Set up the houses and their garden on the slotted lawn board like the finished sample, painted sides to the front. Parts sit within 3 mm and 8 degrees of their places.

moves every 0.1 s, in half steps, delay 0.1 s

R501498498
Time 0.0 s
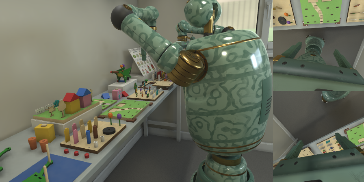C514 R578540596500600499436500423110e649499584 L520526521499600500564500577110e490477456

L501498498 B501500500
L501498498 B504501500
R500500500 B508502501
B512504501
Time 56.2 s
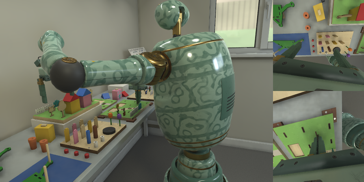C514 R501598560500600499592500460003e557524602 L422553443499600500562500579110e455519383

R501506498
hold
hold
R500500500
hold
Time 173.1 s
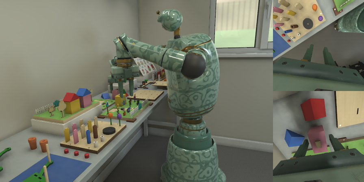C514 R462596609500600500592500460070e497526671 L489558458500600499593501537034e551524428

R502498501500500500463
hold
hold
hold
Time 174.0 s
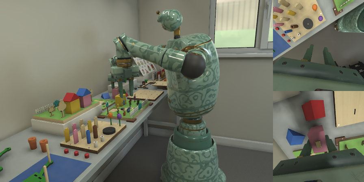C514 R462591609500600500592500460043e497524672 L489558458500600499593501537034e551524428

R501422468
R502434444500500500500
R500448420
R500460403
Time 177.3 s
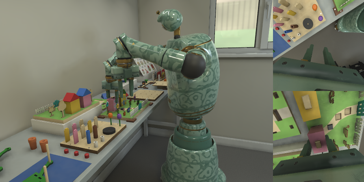C514 R463590538500600499592500461043e483522607 L489558458500600499593501537034e551524428

hold
R500500500
R500504500
R503508500
R503508500
R502508501
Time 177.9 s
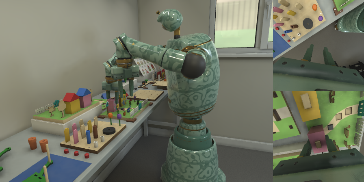C514 R463591538500600499592500461043e483523607 L489558458500600499593501537034e551524428

R502508501
hold
hold
R500500500500500500533
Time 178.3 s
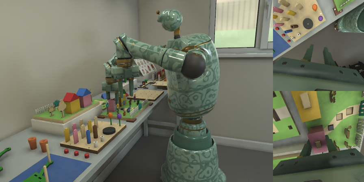C514 R463592538500600499592500461043e483524607 L489558458500600499593501537034e551524428

hold
hold
hold
R502492501
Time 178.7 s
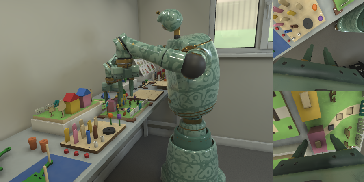C514 R463593538500600499592500461076e483524606 L489558458500600499593501537034e551524428

R502480501
R502460501
R502440501
R500438507500498500500
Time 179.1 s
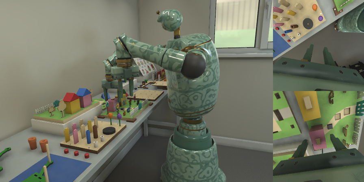C514 R463587538500600499592500461076e483521607 L489558458500600499593501537034e551524428

R496450519500494500500
R489470542500488500500e496478539
R482492564500482500500
R477504580500476500500
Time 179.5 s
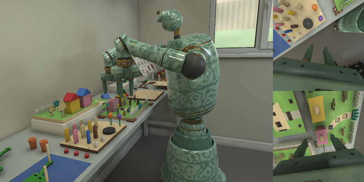C514 R462578542499600499594500465076e483515612 L489558458500600499593501537034e551524428

R475510591500472500500
R473512597500472500500
R473512600503472500500
R474510598503470500500
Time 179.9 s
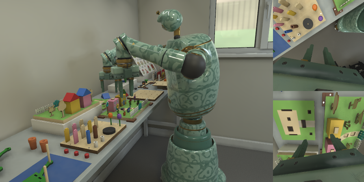C514 R456580563499600498599500486076e482518629 L489558458500600499593501537034e551524428

R473510597500470500500
R473512597500472500500
R473512597502472501500
R473512597503472500500
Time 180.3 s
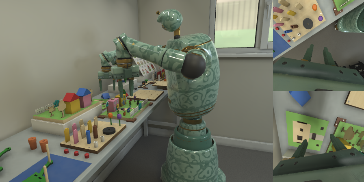C514 R449583584499600499600501508076e484522646 L489558458500600499593501537034e551524428

R473510597501472498500
R473510597500472500500
R474510595502470501500
R477512588502474501500
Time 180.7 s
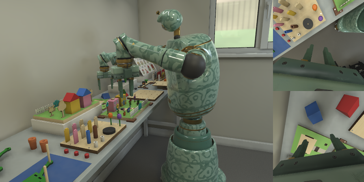C514 R443585605500600499596501529076e490527659 L489558458500600499593501537034e551524428

R479514574500478500500
R483518557500482500500
R490526537502488501500
R496526519
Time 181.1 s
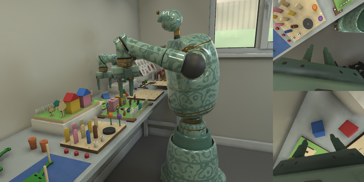C514 R439589620500600499590501544076e494531667 L489558458500600499593501537034e551524428

R500520507
R502514501500500500500
R501508498
R500504500
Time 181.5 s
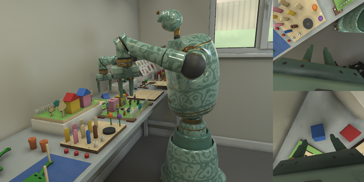C514 R438593621500600499589501545076e495533667 L489558458500600499593501537034e551524428

hold
hold
hold
R502512501
R502526501
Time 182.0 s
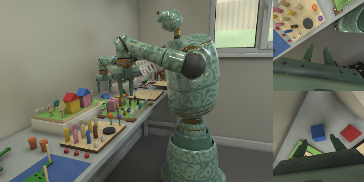C514 R438594621499600499589501545076e495533667 L489558458500600499593501537034e551524428

R502538501
R500542500
R501534498
R501522498e500504497
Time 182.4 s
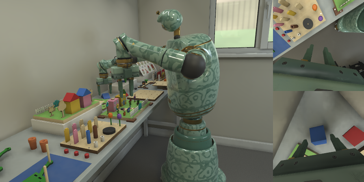C514 R438601622500600499589501545076e495537667 L489558458500600499593501537034e551524428

R502512501
R502506501
hold
hold
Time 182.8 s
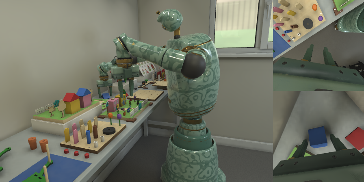C514 R438605621499600499589501545076e495538666 L489558458500600499593501537034e551524428

hold
R500498500500500500463
hold
hold
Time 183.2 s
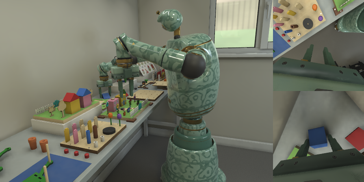C514 R439605622499600499589501545062e495538666 L489558458500600499593501537034e551524428

hold
R501492498
R501480498
R503458500
R503436500500502500500
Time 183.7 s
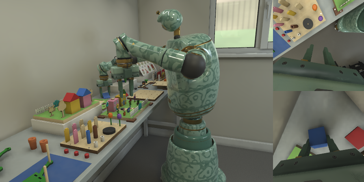C514 R438603621499600499589501545049e495537666 L489558458500600499593501537034e551524428

R506426489500504500500
R509432472500508500500
R515444449500514500500
R522458427500522500500
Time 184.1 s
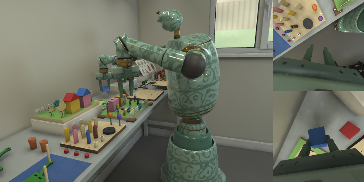C514 R439589618499600499591501542049e494531667 L489558458500600499593501537034e551524428

R527470410500526500500
R528478406498528499500
R529482404498530499500
R530482403498530499500
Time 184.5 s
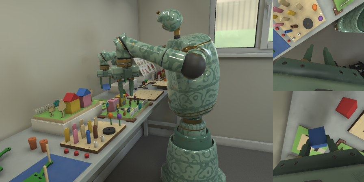C514 R445582601499600499597501525049e489525659 L489558458500600499593501537034e551524428

R530482403500530500500
R530482403500530500500
R530480403498528499500
R529480402497528500500
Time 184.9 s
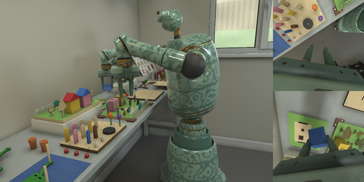C514 R451579580499600500600501502049e484520645 L489558458500600499593501537034e551524428

R530482403497530500500
R529482404500530500500
R529482404500528500500
R528482406499528502500
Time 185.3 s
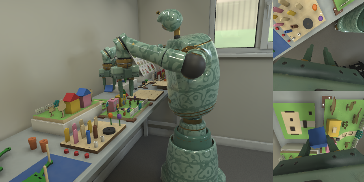C514 R457575559500600499598500481049e482515627 L489558458500600499593501537034e551524428

R527488418497524500500
R521500436497518500500
R514516458498514499500
R507528478
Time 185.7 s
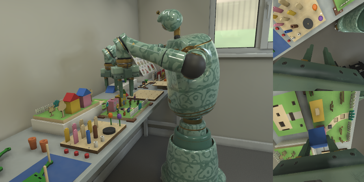C514 R463573541500600499593500464049e483512611 L489558458500600499593501537034e551524428

R504530491499502502500
R501524498
R502516501500500500500
R499508502
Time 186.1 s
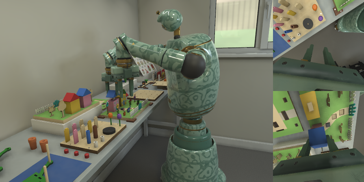C514 R464579538499600499592500460049e483515608 L489558458500600499593501537034e551524428

R500504500
hold
hold
R502498501
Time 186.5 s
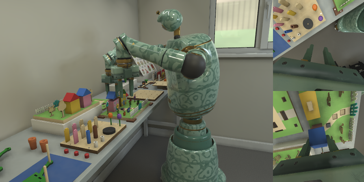C514 R464581538500600499592500460049e483516608 L489558458500600499593501537034e551524428

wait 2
R502502501
R502506501
R502508501
R502508501
R502508501
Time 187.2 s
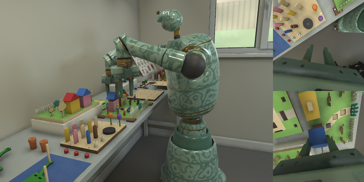C514 R464582538500600499592500460049e483517608 L489558458500600499593501537034e551524428

R500508500
R500508500
R502510501
R502504501
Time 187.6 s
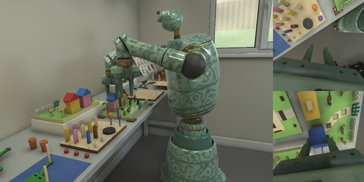C514 R464583538500600499592500460049e483518608 L489558458500600499593501537034e551524428

hold
hold
R502500501500498500527
hold
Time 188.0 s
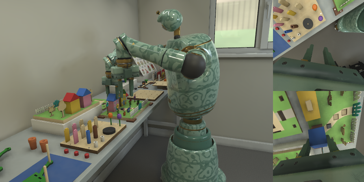C514 R464584538500600499592500460049e483518608 L489558458500600499593501537034e551524428

hold
hold
R500496500
R500484500
R502470501e503476500
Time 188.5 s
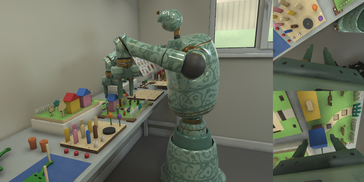C514 R464584538500600499592500461076e483518608 L489558458500600499593501537034e551524428

R502452501e504466498
R504442505500498500500e505462504
R504450518500492500500
R504468535500484500500
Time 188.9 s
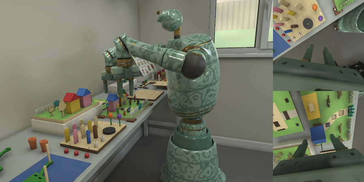C514 R464575539500600499592500462076e484512609 L489558458500600499593501537034e551524428

R505490556501474498500
R507504575503466500500
R508514586502460501500
R509516592500456500500
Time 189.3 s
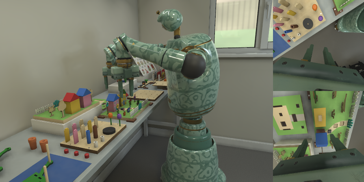C514 R465572550500600499598500479076e483510620 L489558458500600499593500537034e551524428

R511518593501456498500
R509518594501456498500
R509518592501456498500
R509516592503456500500
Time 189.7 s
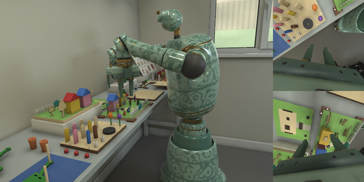C514 R466575569499600499599501511076e483516640 L489558458500600499593501537034e551524428

R511516593503456500500
R511518593500456500500
R509518594500456500500
R509518594503456500500
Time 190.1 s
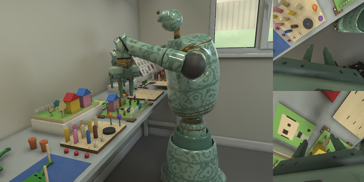C514 R468579589499600499590501543076e490522659 L489558458500600499593501537034e551524428

R509516592503456500500
R510516590501456498500
R510516590500456500500
R509518589502458501500
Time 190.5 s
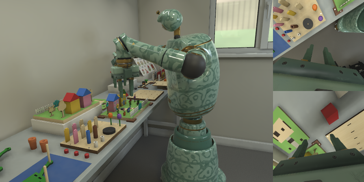C514 R469582607499600499575501567076e500527675 L489558458500600499593501537034e551524428

R507518578502464501500
R506522562501470498500
R504528541501480498500
R502532524502488501500
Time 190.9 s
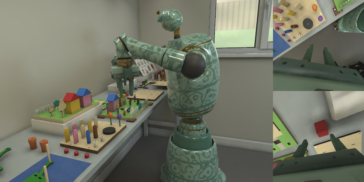C514 R471587626500600499550501586076e512531686 L489558458500600499593501537034e551524428

R502526511
R502518504500498500500
R501512498
hold
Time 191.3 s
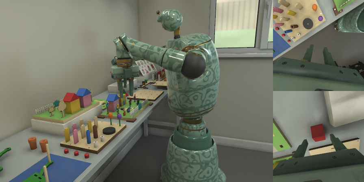C514 R471593629499600499545501589076e515533687 L489558458500600499593501537034e551524428

hold
hold
R503508500500498500500
R501520498500496500500
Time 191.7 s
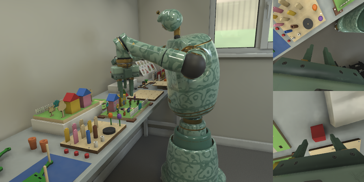C514 R471594629500600499545501589076e514533687 L489558458500600499593501537034e551524428

R501532498
R500538500
R502536501
R502528501
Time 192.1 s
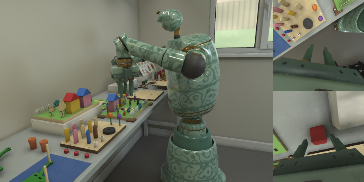C514 R471601629500600499544501590076e514536687 L489558458500600499593501537034e551524428

R500520500
R500514500
R501508498
hold
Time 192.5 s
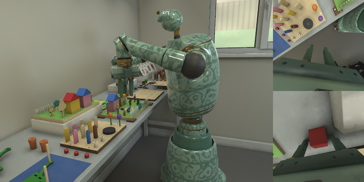C514 R471605629500600499544501590076e514538686 L489558458500600499593501537034e551524428

R502500501
hold
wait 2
R500500500500500500463
hold
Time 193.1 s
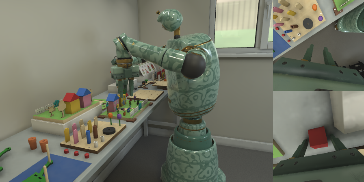C514 R472605629500600499544501590076e514538686 L489558458500600499593501537034e551524428

hold
hold
R500490500
R502478501
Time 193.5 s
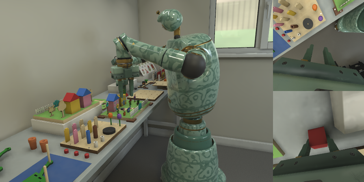C514 R471605629500600499544501590049e514538686 L489558458500600499593501537034e551524428

R501458498
R502436497500502500500
R501426486500508500500
R503428470500520500500
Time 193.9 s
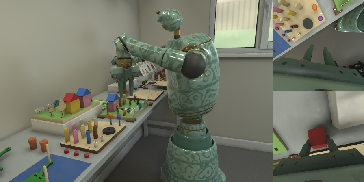C514 R471597628499600499544501590049e514535687 L489558458500600499593501537034e551524428

R503436450501532498500
R502444434500542500500
R500454423500550500500
R501464418498554499500
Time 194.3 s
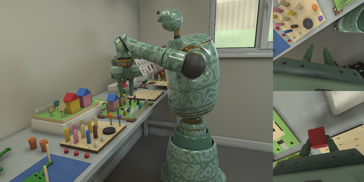C514 R472583618499600500562501578049e507529682 L489558458500600499593501537034e551524428

R502470417498554499500
R503476415497554500500
R505478414499556502500
R503482415500556500500
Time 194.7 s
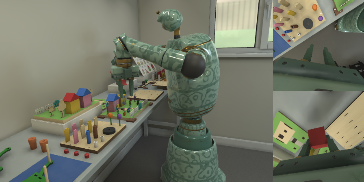C514 R472577603500600500585500552049e496522669 L489558458500600499593501537034e551524428

R503484415498556499500
R503486415497556500500
R502490414499556502500
R502494414499556502500
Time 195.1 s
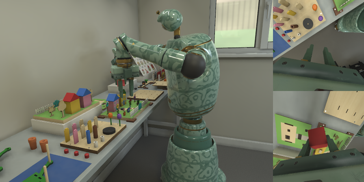C514 R473573582500600500600500508049e488515653 L489558458500600499593501537034e551524428

R503502420497552500500
R501512431497546500500
R500522450497534500500
R500530470499520502500
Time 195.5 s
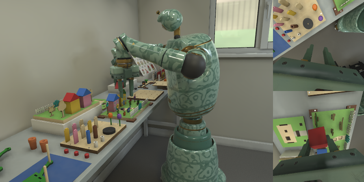C514 R473574565500600500595500470049e484510636 L489558458500600499593501537034e551524428

R501530486499510502500
R501524496
R503516500
R502508501
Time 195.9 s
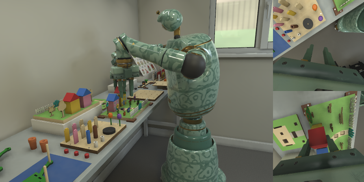C514 R473580561499600499592500460049e482513632 L489558458500600499593501537034e551524428

R502504501
hold
hold
hold
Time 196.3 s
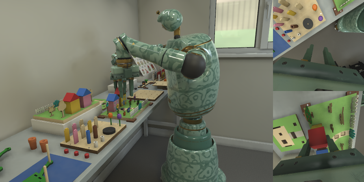C514 R473581561499600499592500461049e482514632 L489558458500600499593501537034e551524428

R500500500
R501504498501500498500
R501506498
R500506500
R500508500
